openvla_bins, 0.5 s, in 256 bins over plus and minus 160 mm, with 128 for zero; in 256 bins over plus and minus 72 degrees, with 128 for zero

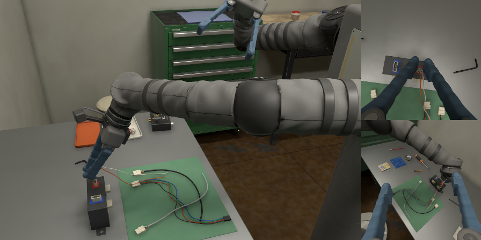R 113 -200 772, -46 80 -38, -87 -48 6, 124. L -240 137 814, -49 81 32, -28 -49 82, 10. Camera 661, 1 -86 -51

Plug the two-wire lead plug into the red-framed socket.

128 128 128 128 128 128 255 128 130 129 128 129 127 10
